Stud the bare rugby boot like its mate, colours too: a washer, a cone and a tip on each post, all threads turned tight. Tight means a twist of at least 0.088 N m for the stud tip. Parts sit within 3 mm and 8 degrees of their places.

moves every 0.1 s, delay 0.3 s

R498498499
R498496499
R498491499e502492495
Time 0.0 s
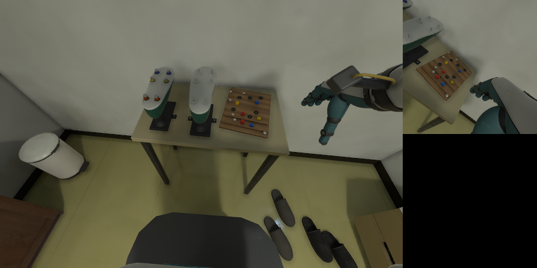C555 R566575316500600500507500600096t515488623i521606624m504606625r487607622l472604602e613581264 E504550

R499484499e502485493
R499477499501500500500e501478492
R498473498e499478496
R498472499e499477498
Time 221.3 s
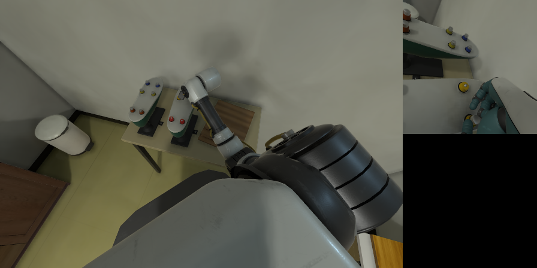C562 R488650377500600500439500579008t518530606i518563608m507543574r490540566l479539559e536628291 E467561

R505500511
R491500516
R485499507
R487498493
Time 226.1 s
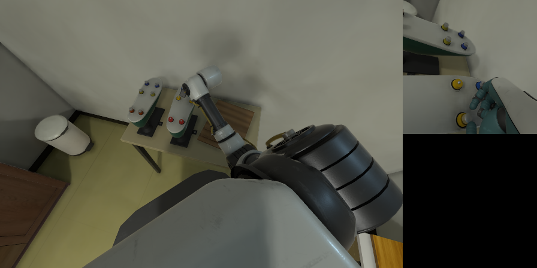C562 R486650381501600501438500579009t509530607i518564608m507543574r490540566l479539559e531626294 E467561

R501499501500466500500t502500500
R501499501500464500500t498500500
R501498500500463500500
R499498499500463500500
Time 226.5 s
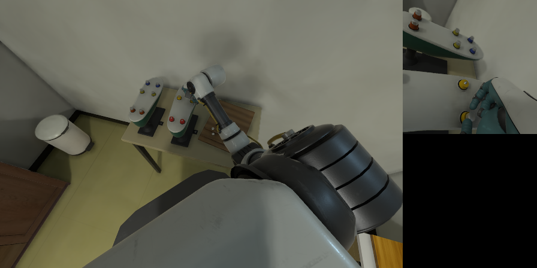C562 R488650381500600500418500557008t521531606i518564608m507543574r490540566l479539559e541624300 E467561

R498498499500463501500t499500500
R498498499500463501500
R499498499500464500500
R499498499500466500500
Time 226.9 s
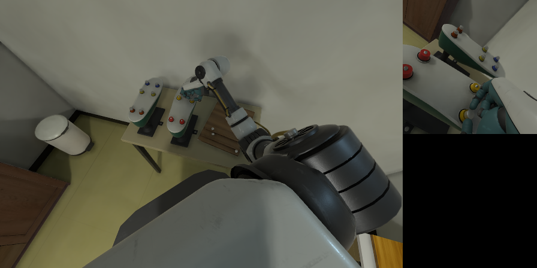C562 R487650380500600500401500510008t518531606i518564608m507543574r490540566l479539559e542618310 E467561

R499498498500478500500
hold
R500498498500498500500
hold
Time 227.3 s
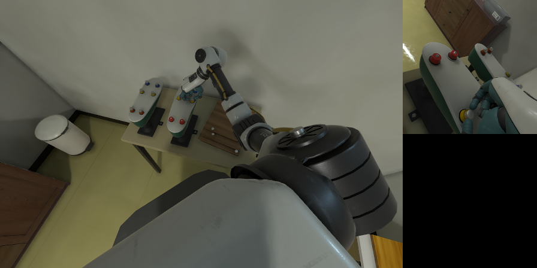C562 R487650380500600500406500467008t518531606i518564608m507543574r490540566l479539559e535612318 E467561

hold
hold
Rt500505500i501495500
R499499498501503500500
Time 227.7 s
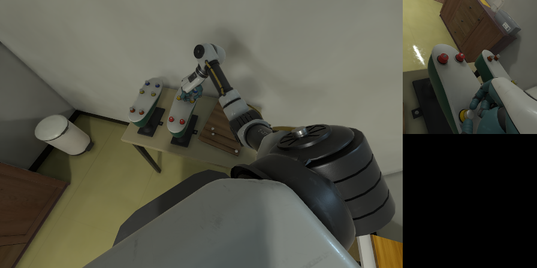C562 R487650380500600500406500465008t518531606i518564608m507543574r490540566l479539559e535612318 E467561

R500499498501517500500i501495500
R501499498500532500500t500498500i500497500
R501498498500541500500t501506496i501493496m500500499r500500499l500500499
R501498498500544500500t502515491i503486490m500500497r500500497l500500497
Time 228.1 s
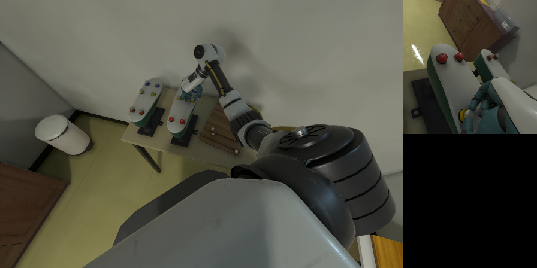C562 R487650380500600500402500479003t517533607i519559608m507544574r490540566l479539559e537613316 E467561

R501498499500543500500t503522487i504481486
R501498499500543500500t504520488m500500497r500500497l500500497
R501498499501543500500t505522487i505479486m500500497r500500497
R501499499501544500500m500500497r500500497l501501498
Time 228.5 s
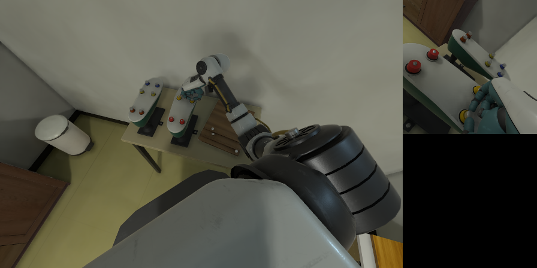C562 R488650380500600499407500537002t516534606i518558608m507544571r490540563l479540556e543620306 E467561

R501499499500544500500i504479485m500500497r500500497l501501498
R501499499499544499500
R500499498500543499500m500500497r500501497l500500498
R500499498500541499500
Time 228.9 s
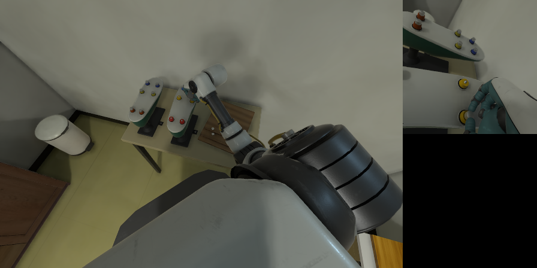C562 R488650380499600500438499578001t514534606i519558608m507544568r490540560l479540554e536626294 E467561

R500499498500527499500m500500497l500501498
R500499498500512499500t509522486m500501498r499501499
hold
hold
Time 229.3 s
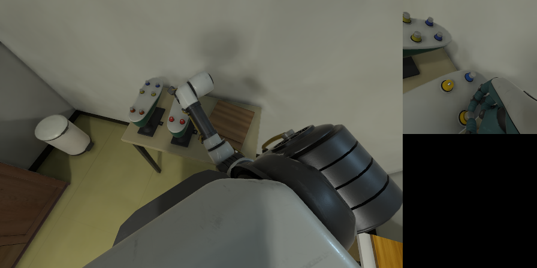C562 R489650380500600500485500599001t512535606i519558608m507544564r491541557l479541552e523628287 E467561

Rt508517490i502484489m500500499r500501499
Rt503506497i501494497m500500499r500500499
R500499499t500499500i500501500m500500501r500499500
Rt499496501i499503500m500500501
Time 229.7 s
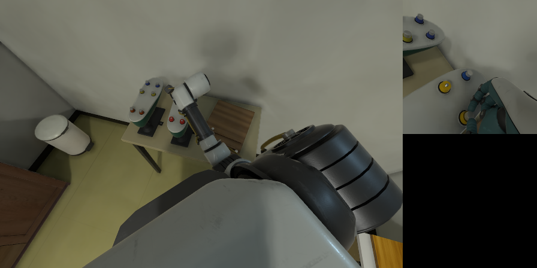C562 R488650380500600500486500599001t512535606i520558608m507545563r490542557l479542551e522628287 E467561

Rt500494501i499505500r500500501
Rt503492500i499508499m500499505r500499502l500499504
R500498499t504497500i498505500m500499507r500499505l500499503
Rt504500500m500499507l500498506
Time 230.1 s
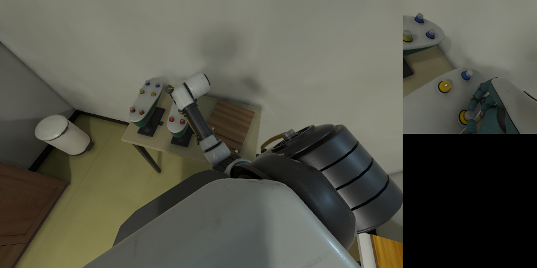C562 R489650380500600500486500599008t512530607i519562608m507544564r490541557l479541551e522628287 E467561

R500496499t503501500i499500500m500500505
R501488498500497500500r500500502l500499504
R505479496500493500500m500500502r500500502
R518478490500488500500r500500502
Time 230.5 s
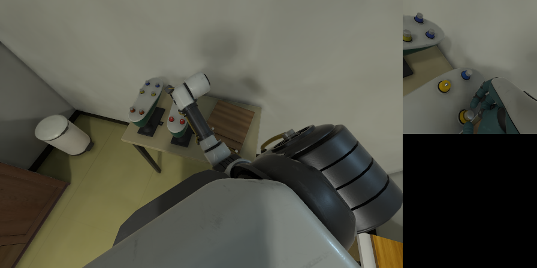C562 R489650380500600500486500599011t516528607i517566608m507543572r490540562l478539557e522628287 E467561

R530486483500483500500r500500502l501500501
R535504480500479500500r500500502
R533521481500478500500r500500502
R526535484500479500500
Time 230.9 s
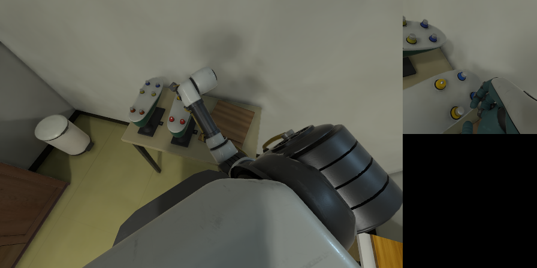C562 R497643376500600500468500595011t517528607i517566608m507543574r490540564l479539559e533628288 E467561

R518542488500479501500
R513546491500479501500
R512547493500479500500
R512547494500480500500
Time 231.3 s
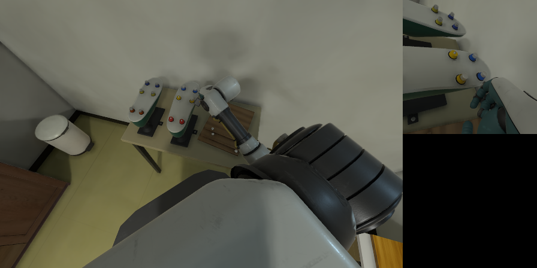C562 R505655371500600500445500583011t517528607i517566608m507543574r490540566l479539560e558625284 E467561

R511548494500479500500
R511545494500479500500
R509542494500480500500
R506534496500483500500
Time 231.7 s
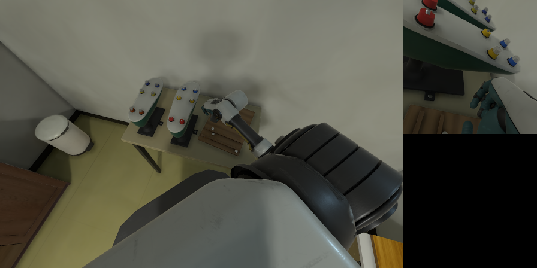C562 R511677368500600500421500561011t517528607i517566608m507543574r490540566l479539560e566623283 E467561

R503525497500486500500
R501513499501491500500
hold
R499499499
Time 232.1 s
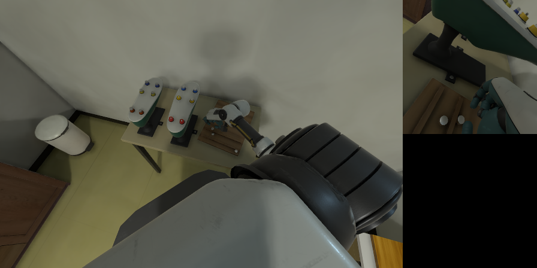C562 R514690367500600500410500544011t517528607i517566608m507543574r490540566l479539560e565623286 E467561

hold
hold
R499503500
R499507500
R499508500
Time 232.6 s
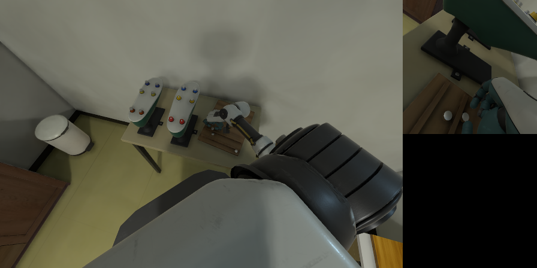C562 R514691366500600501409500541011t517528607i517566608m507543574r490540566l479539560e564623287 E467561

R499506500
R499504499
R499503499
hold
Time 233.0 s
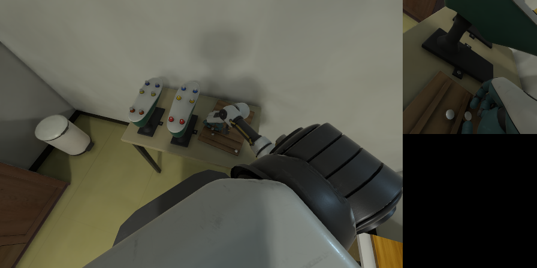C562 R514694367500600500409500541011t517528607i517566608m507543574r490540566l479539560e563623287 E467561

hold
hold
Rt501505500i501495500
hold
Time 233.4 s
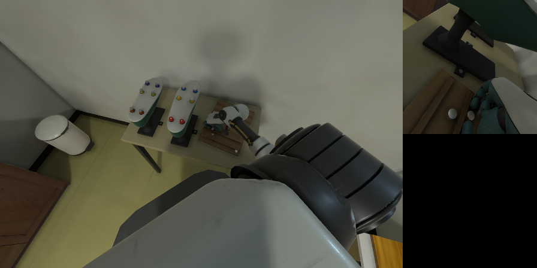C562 R514695366500600501409500541011t517528607i517566608m507543574r490540566l479539560e562623287 E467561

Ri500495500
Ri500495500
Rt500501500i501495500
Rt500498499i500499499
Rt500501498i500498498m500500499r500500499l500500499
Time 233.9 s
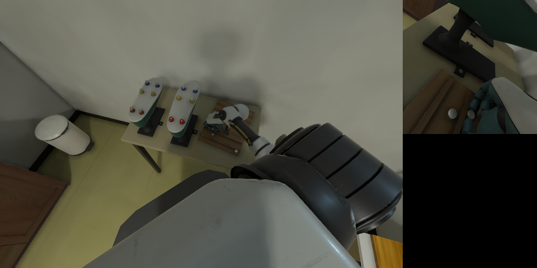C562 R514695366500600501409500541004t518533607i518560608m507543574r490540566l479539560e562623287 E467561

Rt500504497i500497497m500500497r500500497l500500497
Rt501505498i501496498l501500497
Rt501505498i501495498m500500497r500500497
Ri501494498m500500497r500500497l501501497
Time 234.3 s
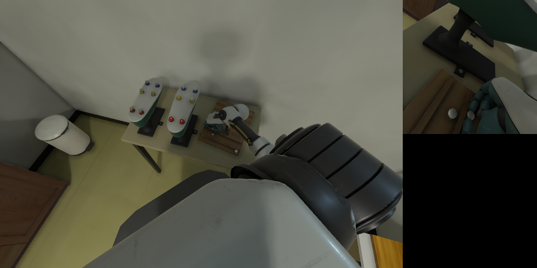C562 R514695366500600501409500541003t518533605i518559607m507543573r490540565l479539558e562623287 E467561

Rt500505498m500500497
Rm500500497r500500497l500500498
R499498500m500500497r500501497l500500498
R499492500500499500500
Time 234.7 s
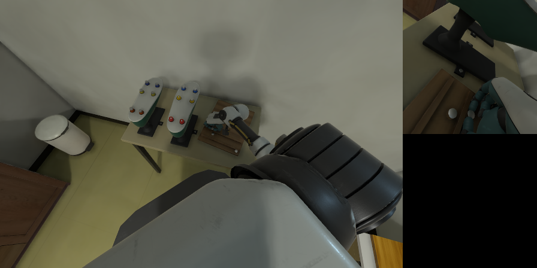C562 R514695366500600501409500541002t518534606i518558607m507543569r490540561l479540555e562623287 E467561

R499483500500497500500m500500497r500501498l500501498
R497470501500493500500
R493460502500490500500
R489451504500488500500m500501499r499501499l500501499
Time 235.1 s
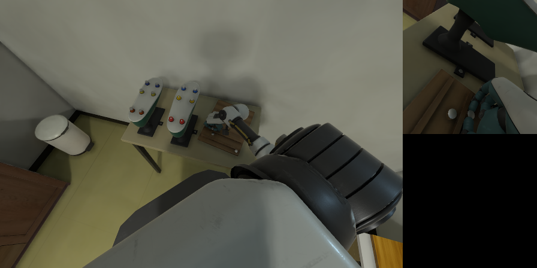C562 R514694367500600500408500540002t518534606i518559608m507543566r490541558l479540553e563623287 E467561

R487446505499488500500
R485443506499488500500
R484443506499488500500m500501499r500502499
R483445506500488500500
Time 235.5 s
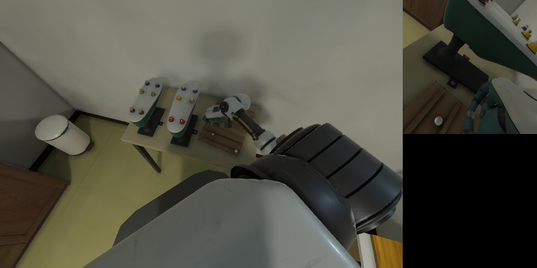C562 R510675368500600501403500525002t518534606i518559608m507544563r490542557l478541551e568619293 E467561

R480446507500487500500
R473452511500487500500
R465459514499488500500
R457473518499488500500
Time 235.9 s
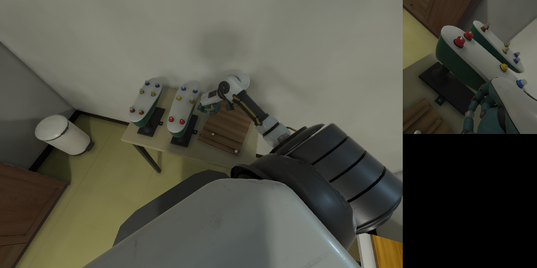C562 R504653371500600501400500509003t518534606i518559608m507545562r490543556l478541551e567615303 E467561

R451485520500488500500
R448495521500488500500
R451501519500488500500
R462506515500490500500
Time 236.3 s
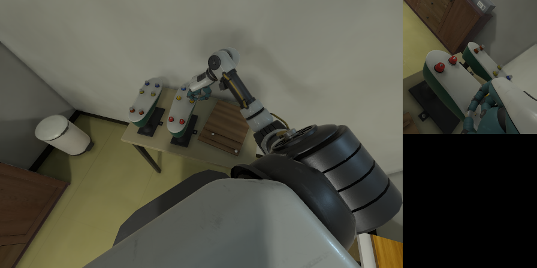C562 R488642378499600500400499491003t518534606i518559608m507545562r490543556l478541551e543615313 E467561

R473508510501492500500
R487505504
hold
hold
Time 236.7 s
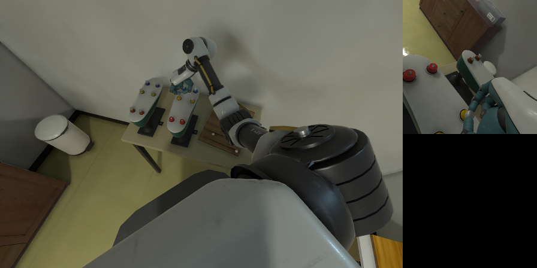C562 R474644384500600499402499478003t518534606i518559608m507545562r490543556l478541551e522609320 E467561

hold
hold
hold
hold
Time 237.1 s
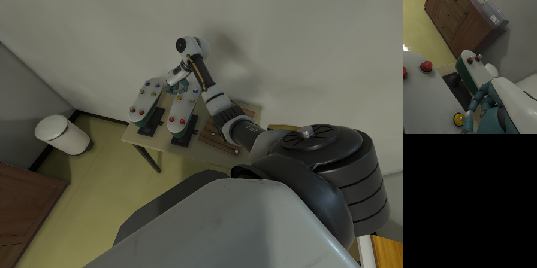C562 R471645384500600500403499476003t518534606i518559608m507545562r490543556l478541551e521609320 E467561

hold
R501502498
R501506498
R501508498
R500506498
R500504498
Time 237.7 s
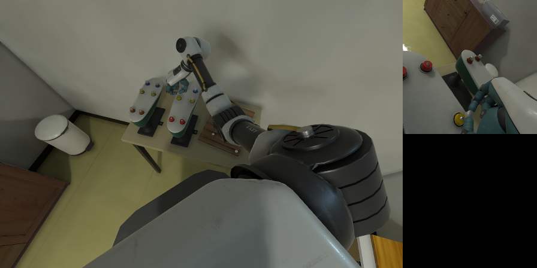C562 R472646384500600500403500476003t518534606i518559608m507545562r490543556l478541551e521609320 E467561

R500503499
R500502499
R500501499500501500500
R500500498500507499500t501504499i502492496
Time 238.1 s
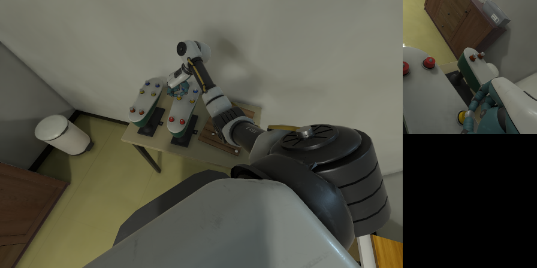C562 R472649384500600500403500476003t518534606i518559608m507545562r490543556l478541551e521609319 E467561

R501499498500516500500
R501499498500524500500
R502499498500530500500
R501499498500533500500
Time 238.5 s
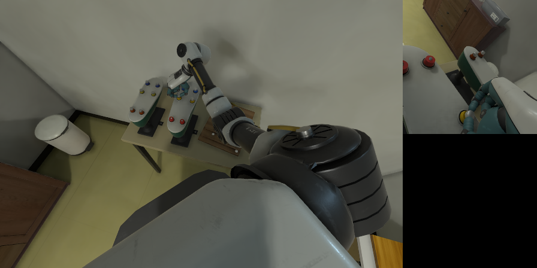C562 R472649384500600500401500486003t518533606i519558608m507545562r490543556l478541551e522611317 E467561

R501498498500532500500
R501497498500528500500
R501496498500523500500
R501496498501514500500
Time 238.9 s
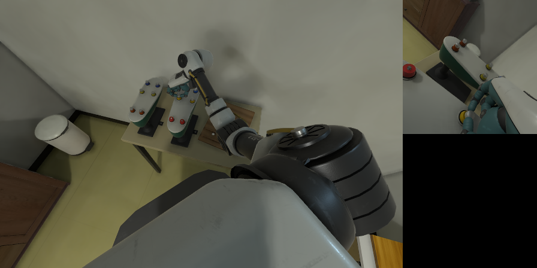C562 R472649384499600500403500522003t518533606i519559608m507545562r490543556l478541551e525618309 E467561

hold
hold
hold
R500498499t500502499i500496498
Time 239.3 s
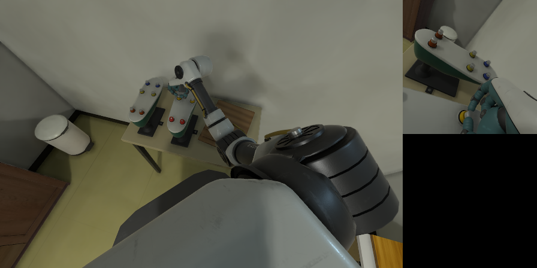C562 R472649384499600500412499547003t518534606i519559609m507545562r490543556l478541551e525621304 E467561

R500500499500498499500t499500500i500499500
R500500499500487499500t500498500i500502500
R499499499500474500500t500496500i500504500
R499499500500466500500
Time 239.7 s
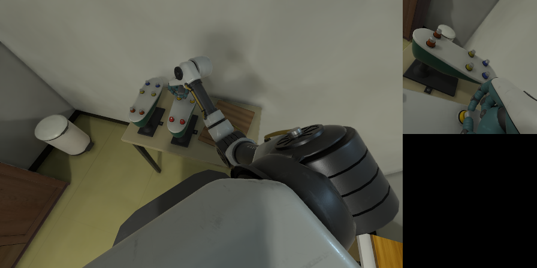C562 R472649384500600500411500546004t518533606i519559609m507545562r490543556l478541551e524621304 E467561

R498498500500464500500t500499500
R498498499500464500500i499502500m500499505r500499502l501498502
R497497499500467501500i499501499m500499506r500498506l500498505
R491498502500478501500m500500506r500499504l500498505
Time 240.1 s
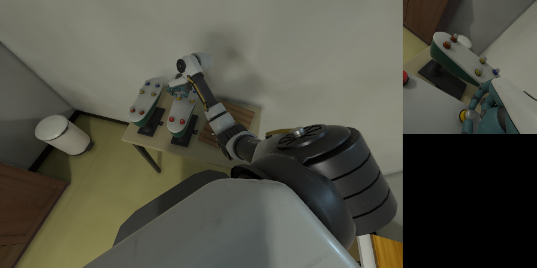C562 R472650385501600500401500514009t518530606i519563609m507545562r490543556l478541551e524615313 E467561

R487498505500491500500m499500506r500497504l500500503
R494498499m499499505r500498504l501500502
R503498491
R504499484l500500502
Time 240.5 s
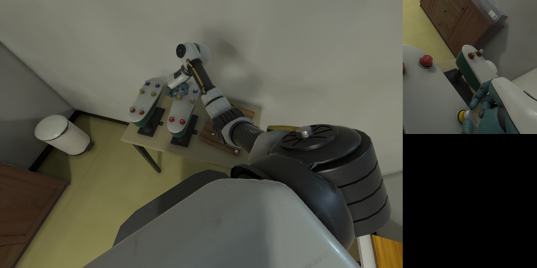C562 R470650386500600500403500476009t518530607i518564608m507544569r490541561l478539556e518607321 E467561

R500499481r500501501l500500502
R507498489r500501501
R517497500
R513498508
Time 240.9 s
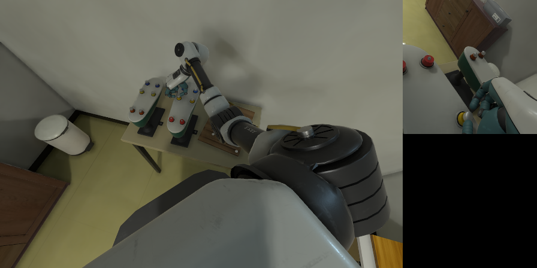C562 R470650383500600500403500476009t517529607i518564608m506543573r490539564l478539558e520611317 E467561

R500499511m500501501r500500501
R496498514
R500498516
R491499508i500497500
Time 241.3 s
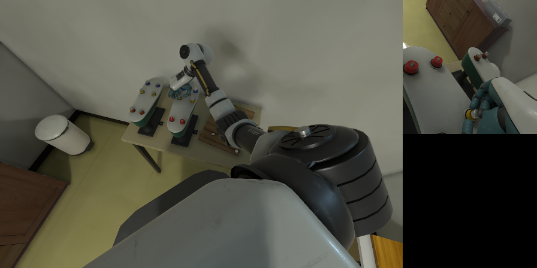C562 R474650383500600499403500476008t518530606i518564607m506543573r490540565l479539559e523610319 E467561

R480500498
R485499489
R501498486
R505498482i500500499
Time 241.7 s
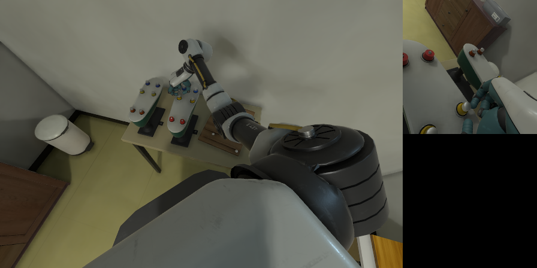C562 R472650387500600500403500476008t518531606i518564608m506544574r490540566l479539559e518607321 E467561

R501499481
R508498489t502502499
R517498500
R513498509
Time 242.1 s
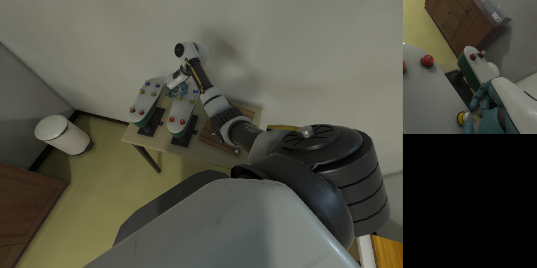C562 R470650383500600500403500476010t517529607i518563608m506544574r490540566l479539559e520611317 E467561

R500498511
R496497514t499500500i499500501
R499498517
R491500509
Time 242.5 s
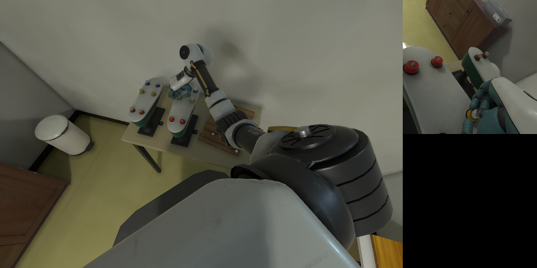C562 R474650383500600499403500476008t518531606i518563607m506544574r490540566l479539559e523610319 E467561

R481500499i500497499
R486499489
R501497486i500499499
R505498483t501500500
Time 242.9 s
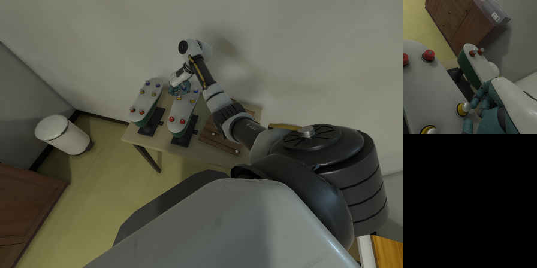C562 R472650387500600500403500476008t517531606i517564608m506544574r490540566l479539559e518607321 E467561

R500499481t503501500
R507498489t503501499
R517498500
R513498509
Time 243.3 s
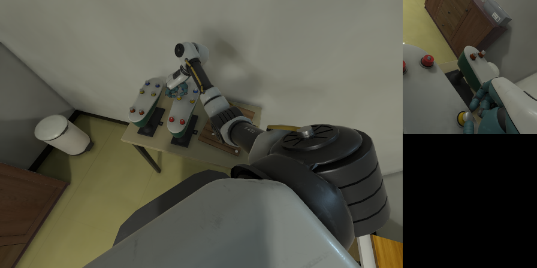C562 R470650382500600500403500476009t517529607i518564608m506544574r490540566l479539559e520611317 E467561

R500498511t499500500
R496497514
R500498517
R491500509i500498500
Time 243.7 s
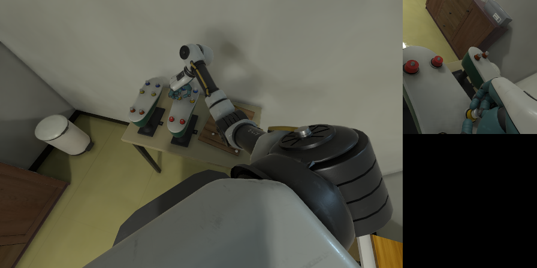C562 R474650384500600500403500476009t518530606i518565608m506544574r490540566l479539559e522610319 E467561

R480500498
R485499488
R501497486
R505498483
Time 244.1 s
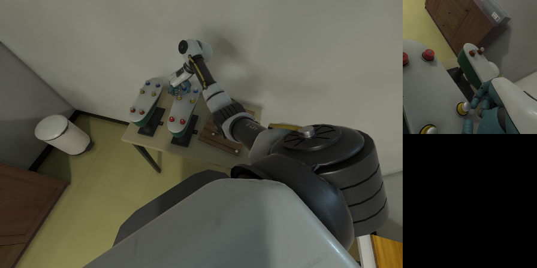C562 R472650387500600500403500476009t517530606i518564608m506544574r490540566l479539559e518607321 E467561

R501499481t503501500
R508498489t503502499
R517498500
R513498509
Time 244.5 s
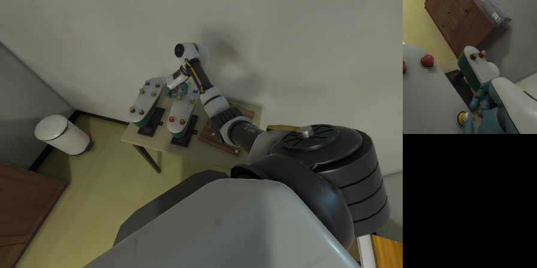C562 R470650382500600500403500476010t517529607i518564608m506544574r490540566l479539559e520611317 E467561

R499498511t499500500
R496497514
R501498516i500498499
R499499504
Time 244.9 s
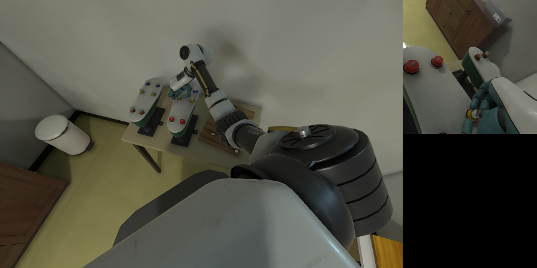C562 R474650384500600500403500476009t518531606i518565609m506544574r490540566l479539559e522610319 E467561

R494499491
R493499487i500497499
hold
Ri500499500
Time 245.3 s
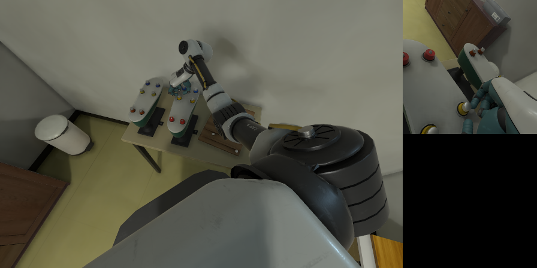C562 R473650386500600500403500476009t517530606i518565608m506544574r490540566l479539559e521608320 E467561

Ri500501500
hold
hold
R491498502
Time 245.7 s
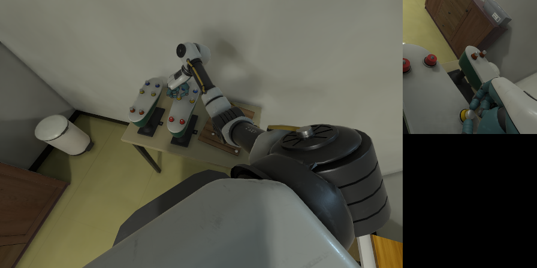C562 R472650385500600500403500476008t517530606i518563608m506544574r490540566l479539559e521609320 E467561

R486499505
R492498500
R502499491
R503499483
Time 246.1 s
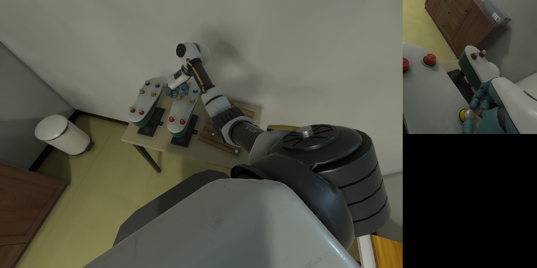C562 R469650386500600500403500476009t517529607i518564608m506544574r490540566l479539559e518608321 E467561

R500499480t503501499
R507498488
R517498499t502502499
R513497508
